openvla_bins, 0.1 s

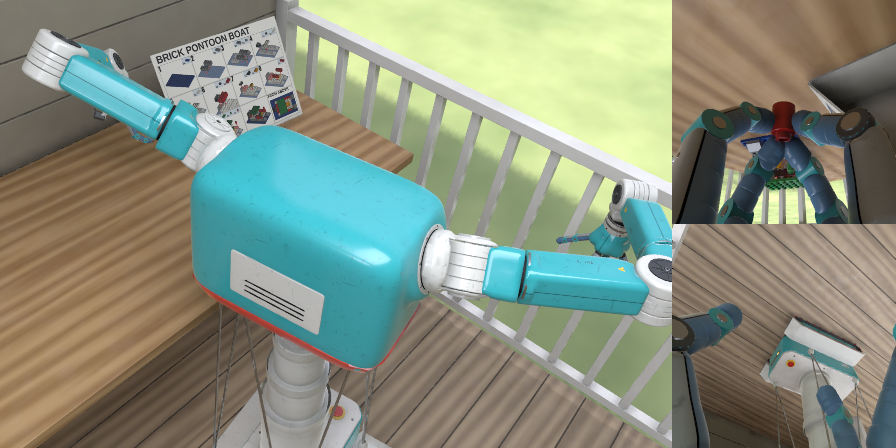R 582 100 1449, -11 72 68, -73 41 -55, 75, tips 0 -44 123, 96 0 108, 0 44 123, -96 0 109. L -464 -230 1639, 33 62 71, -79 -23 57, 8, tips 0 16 122, 17 0 122, 0 -6 118, -7 0 118. Base. Camera 1134, 10 -72 -68

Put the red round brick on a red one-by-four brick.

128 128 128 128 128 128 152 128 128 128 128 128 128 128 128 128 128 128 128 145 132 124 126 140 138 0 128 128 128 128 128 128 128 128 128 128 128 128 128 128 128
